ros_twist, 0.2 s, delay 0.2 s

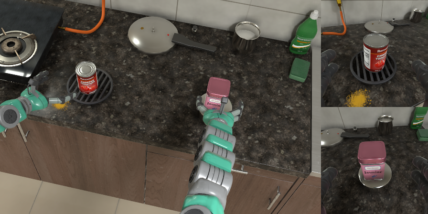R 637 -579 1130, 88 -12 -46, -13 -99 0, 115, tips 0 -67 146, 12 65 147, -12 65 147. L 695 -33 1070, 81 -49 -32, -52 -86 0, 115, tips 0 67 146, 12 -65 147, -12 -65 147. Camera -150 -393 2218, 57 0 -82, 8 -100 5

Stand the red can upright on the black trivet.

right_twist: {linear: {x: 0.000, y: 0.000, z: 0.000}, angular: {x: 0.00, y: 0.00, z: 0.00}}
right_gripper: {position: 0.115}
right_thumb: {thumb_x: 0.000, thumb_y: 0.000, thumb_z: 0.000}
right_index: {index_x: 0.000, index_y: 0.000, index_z: 0.000}
right_middle: {middle_x: 0.000, middle_y: 0.000, middle_z: 0.000}
left_twist: {linear: {x: 0.000, y: 0.000, z: 0.000}, angular: {x: 0.00, y: 0.00, z: 0.00}}
left_gripper: {position: 0.115}
left_thumb: {thumb_x: 0.000, thumb_y: 0.000, thumb_z: 0.000}
left_index: {index_x: 0.000, index_y: 0.000, index_z: 0.000}
left_middle: {middle_x: 0.000, middle_y: 0.000, middle_z: 0.000}
